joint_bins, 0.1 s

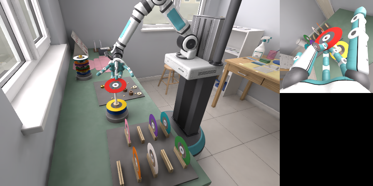R joints 11 35 112 80 71 33, 599 133 235, 23 90 -36, -5 -36 -93, 0, tips 0 -6 147, 98 -32 141, 6 7 147, -5 5 149, -89 -29 145. Torso joints 650. Base. Camera 719 864 606, -29 -79 -54, -94 33 2

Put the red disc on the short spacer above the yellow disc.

128 131 127 129 128 126 0 128 128 128 128 128 128 128 128 128 128 128 128 128 128 128 128 128 128 128
